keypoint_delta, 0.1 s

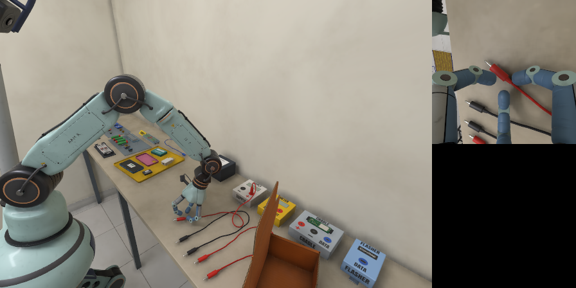R -120 609 624, -40 91 -10, 88 42 23, 25, tips 0 -20 133, 18 10 133, -18 10 133. Base. Camera 629, 0 43 90, 100 -1 0

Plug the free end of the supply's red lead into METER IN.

R498503502502502505495498501t500500500i500500500m500500500 B500500500
